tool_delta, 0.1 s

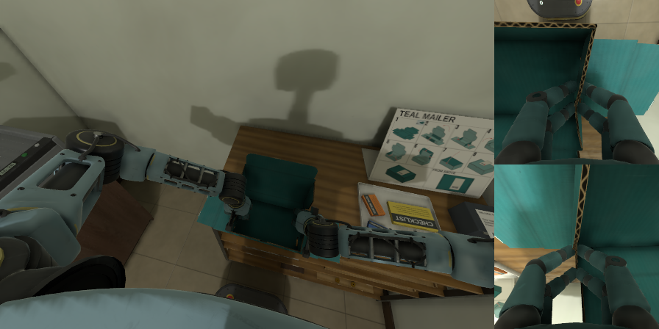R 199 626 250, 11 83 55, -97 -4 24, 0, tips 19 -8 130, 19 6 131, -19 4 128, -19 -5 129. L -28 648 280, 4 99 13, -96 1 27, 0, tips 18 8 130, 19 -6 130, -19 -6 130, -19 7 130. Base. Camera 1546, 0 79 61, 100 0 0

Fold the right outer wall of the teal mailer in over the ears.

R501499506500502500500t500509496i500483491m500490496r500511495 L500495522501498500500t501491496i500514492m500515492r500485493 B500500500
